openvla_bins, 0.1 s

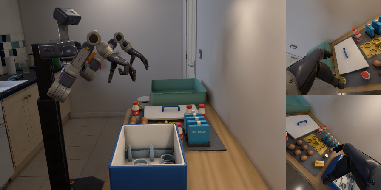R -104 -76 1241, 4 96 27, 98 -9 16, 96, tips 15 -12 123, 24 105 124, 6 106 125, -10 40 66, -21 39 60. L -31 -174 1659, 4 96 27, -98 9 -16, 96, tips 15 12 123, 21 -106 124, 4 -106 125, -13 -107 122, -28 -104 102. Base. Camera 612, -4 -96 -27

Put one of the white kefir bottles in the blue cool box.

128 128 128 128 128 128 255 128 128 128 128 128 128 128 128 128 128 128 128 128 128 128 128 128 128 128 128 128 255 128 128 128 128 128 128 128 128 128 128 128 128 128 128 128 144 133 127
